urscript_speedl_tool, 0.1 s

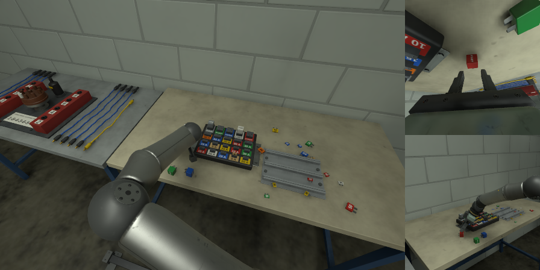R -116 635 569, -33 80 50, -83 0 -55, 40. Base. Camera 688, 0 71 70, 100 0 0

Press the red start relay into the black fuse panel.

speedl(in_tool([0.012, 0.007, 0.008, 0.01, -0.41, 0.00]), a=5)
rq_move(163)
set_base([0.000, 0.000, 0.00])
